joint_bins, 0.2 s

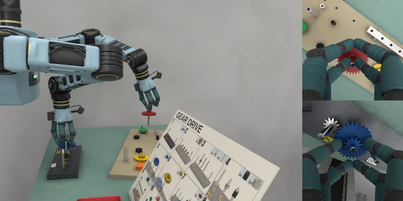R joints 88 -2 -111 122 -104 74 8, 201 50 85, 2 -1 -100, 47 -88 1, 31, tips 18 -23 131, 19 24 131, -19 7 127, -19 -6 127. L joints 109 27 -115 92 -96 70 -7, 573 120 206, 36 10 -93, 28 -96 0, 0, tips 19 8 129, 19 -4 128, -19 -9 131, -19 10 130. Torso joints 730. Base. Camera 275 -947 424, 26 95 -17, 97 -26 3

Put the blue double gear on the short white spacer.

125 127 124 125 124 125 128 37 128 128 128 128 128 128 128 128 128 128 128 128 128 128 128 128 128 128 128 4 128 132 130 128 122 131 128 123 131 128 134 131 128 128 128 128
